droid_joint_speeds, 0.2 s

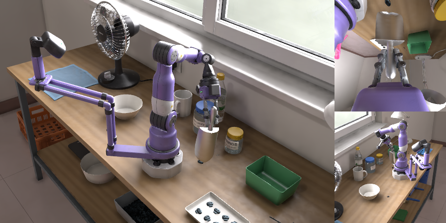R joints 28 -6 125 82 69 50, 35 -163 186, -53 -12 -84, 40 -91 -12, 18. Camera -1056 -85 924, 84 6 -55, 8 -100 2

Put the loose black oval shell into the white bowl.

[0.46, -0.06, -0.08, -0.17, 0.00, -0.98, 1.00]
